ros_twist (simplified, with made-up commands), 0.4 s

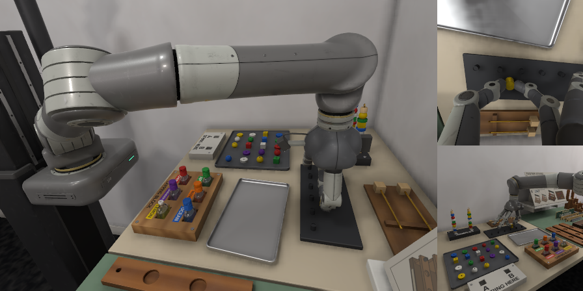R 729 -75 43, 1 7 -100, 8 99 7, 13, tips 0 -19 175, 30 120 161, 0 17 177, -30 124 158. Base. Camera 606 -521 391, -20 88 -43, 98 17 -11

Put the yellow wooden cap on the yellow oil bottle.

twist: {linear: {x: -0.137, y: -0.020, z: 0.067}, angular: {x: 0.00, y: 0.00, z: 0.31}}
gripper: {position: 0.000}
thumb: {thumb_x: 0.000, thumb_y: 0.000, thumb_z: 0.000}
index: {index_x: 0.000, index_y: 0.000, index_z: 0.000}
middle: {middle_x: 0.000, middle_y: 0.000, middle_z: 0.000}
ring: {ring_x: 0.000, ring_y: 0.000, ring_z: 0.000}
cmd_vel: {linear: {x: 0.000, y: 0.000}, angular: {z: 0.000}}
